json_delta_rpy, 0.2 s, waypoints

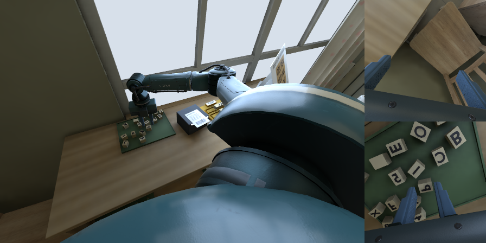R 505 -302 832, 0 0 -100, -61 -80 0, 30. L 549 172 1050, 0 0 -100, 0 100 0, 110. Base. Head -50 45. Camera 82 -62 1297, 46 -54 -71, -76 -65 0

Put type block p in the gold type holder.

{"right": {"position": {"x": 0.0, "y": 0.1, "z": -1.0}, "rotation": {"roll": 0.1, "pitch": -0.1, "yaw": -0.1}}, "left": {"position": {"x": 0.0, "y": 0.1, "z": -0.1}}, "base": {"forward": -0.1, "left": -0.1, "turn_left": 0.0}}
